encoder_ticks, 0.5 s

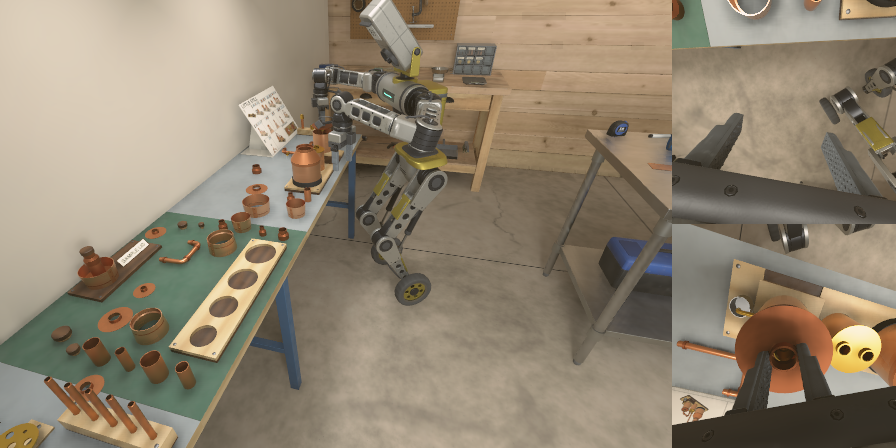R joints 89 58 -77 125 -83 100 -111, 349 -212 205, 0 0 -100, 3 100 0, 28. L joints 89 63 -76 112 -86 102 3, 400 280 215, 0 1 -100, -73 -68 -1, 85. Torso joints 365. Base. Camera 729 1350 720, -22 -79 -57, -96 28 -2
3062,2712,1172,3473,1102,3189,789,28,3061,2768,1184,3326,1072,3213,2077,85,365,0,0,2048

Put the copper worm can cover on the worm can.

3046,2716,1164,3477,1083,3176,786,13,3061,2769,1184,3326,1072,3213,2076,85,365,0,0,2048
